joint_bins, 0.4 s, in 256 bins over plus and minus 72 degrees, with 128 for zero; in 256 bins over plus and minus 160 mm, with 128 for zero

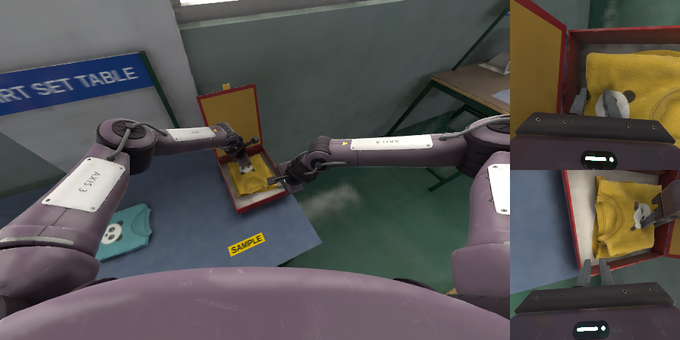R joints 91 40 -119 108 -42 -18 37, 487 -101 92, 31 22 -93, 85 37 37, 15. L joints 81 10 -121 56 -35 1 75, 655 40 32, 35 -22 -91, -89 -39 -24, 30. Torso joints 814. Base. Head 0 54. Camera 130 -1 694, 58 0 -82, 0 -100 0

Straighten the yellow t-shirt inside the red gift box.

128 128 128 128 128 128 128 35 133 131 130 136 123 126 130 70 128 128 128 128 128 128
